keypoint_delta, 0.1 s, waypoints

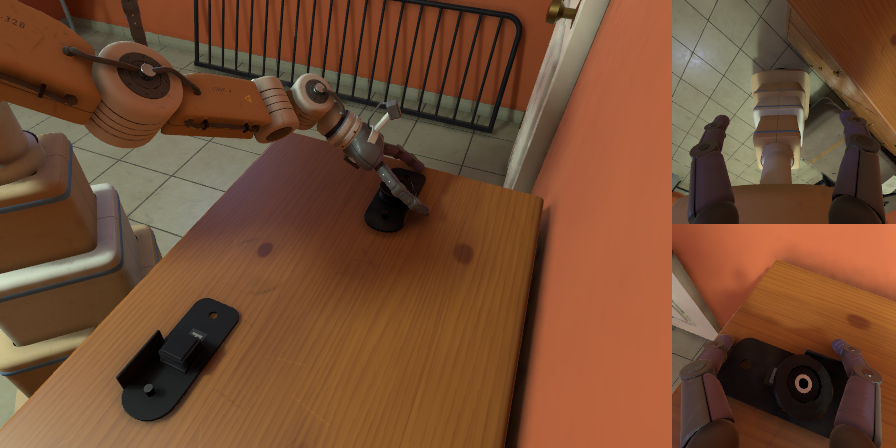R 148 489 590, 80 58 -15, -10 -11 -99, 118, tips 0 -68 146, 0 66 147. L -301 268 702, 0 100 0, 36 0 -93, 126, tips 0 75 146, 0 -74 147. Camera 509, 1 70 71, 100 -1 0

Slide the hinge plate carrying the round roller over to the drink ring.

R489503496497504493501498502t500502501i500501500 L500500500499500499499500499
